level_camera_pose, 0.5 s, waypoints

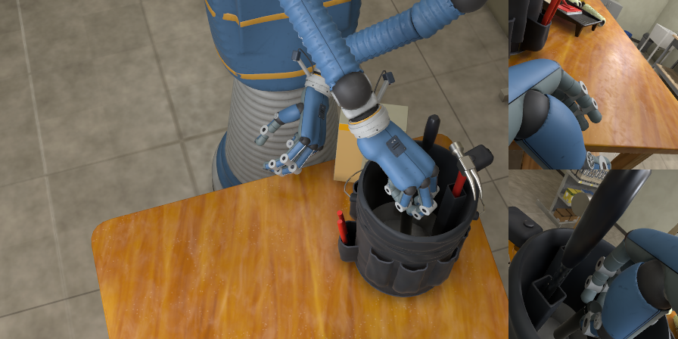R 302 1481 885, 9 99 -11, 67 -14 -73, 19, tips 26 52 198, 42 94 199, 11 99 199, -19 69 91. L -23 1704 1174, -78 58 -22, -34 -9 94, 60, tips 26 -32 198, 42 -118 200, 11 -118 199, -18 -65 106. Camera 1782, -3 84 55, 100 4 0
R576870471509599489567486427019t500500500i500500500m500500500r500500500 L494926543422558478466491594060t500500500i500500500m500500500r500500500

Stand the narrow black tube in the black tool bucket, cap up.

R582885470501600498566497425005t502515495i499493498m500491497 L495926543422558478466491594060t500500501r500500499
